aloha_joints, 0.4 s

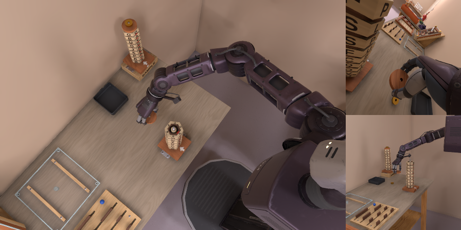R joints 71 25 -98 71 108 -42 -51, 527 -7 142, 1 0 -100, 12 99 0, 52, tips 13 7 105, 20 71 106, 5 72 105, -8 33 49, -18 33 44. Torso joints 761. Base. Camera 263 178 1083, 20 -25 -95, -79 -61 0
[1.248, 0.444, -1.709, 1.247, 1.886, -0.728, -0.895, 0.64, 0.013, 0.007, 0.105, 0.020, 0.071, 0.106, 0.005, 0.072, 0.105, -0.008, 0.033, 0.049, -0.018, 0.033, 0.044, 0.761, 0.000, 0.000, 0.000]

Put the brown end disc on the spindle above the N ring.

[1.509, 0.575, -1.804, 1.616, 1.792, -0.710, -0.477, 0.46, 0.013, 0.019, 0.104, 0.019, 0.065, 0.105, 0.005, 0.065, 0.105, -0.008, 0.034, 0.048, -0.018, 0.034, 0.043, 0.762, 0.000, 0.000, 0.000]
